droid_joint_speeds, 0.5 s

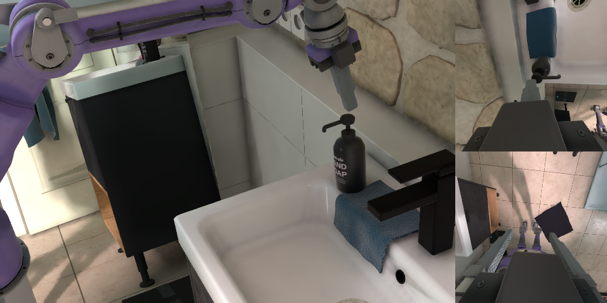R joints -27 19 46 -4 82 27, 413 20 349, 0 0 -100, 0 -100 0, 80. L joints 84 38 90 8 74 -84, 49 864 139, 1 26 -97, 0 -97 -26, 0. Torso joints 258. Camera 925 317 704, -80 28 -53, 39 91 -11

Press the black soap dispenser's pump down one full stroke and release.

[0.00, 0.00, 0.00, 0.00, 0.00, 0.00, 0.00, -0.01, -0.01, 0.08, 0.00, 0.00, 0.01, 0.99, 0.000]
